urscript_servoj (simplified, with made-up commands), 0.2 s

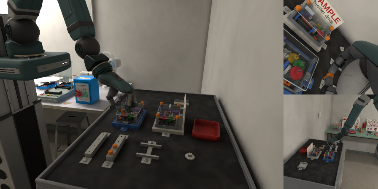R joints 19 32 127 -20 -13, 533 -154 61, 3 -15 -99, 99 -15 5, 2, tips 18 34 106, 19 56 108, 7 45 63. Torso joints 788. Base. Camera 711 -655 315, -21 92 -33, 97 23 1
servoj([0.3303, 0.5558, 2.2222, -0.3496, -0.2198])
rq_move(251)
set_thumb([0.018, 0.034, 0.106])
set_index([0.019, 0.056, 0.108])
set_middle([0.007, 0.045, 0.063])
set_torso([0.788])
set_base([0.000, 0.000, 0.0000])

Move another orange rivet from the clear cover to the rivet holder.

servoj([0.4173, 0.5975, 2.1362, -0.3096, -0.2312])
rq_move(255)
set_thumb([0.018, 0.040, 0.104])
set_index([0.020, 0.050, 0.105])
set_middle([0.007, 0.045, 0.062])
set_base([0.000, 0.000, 0.0003])
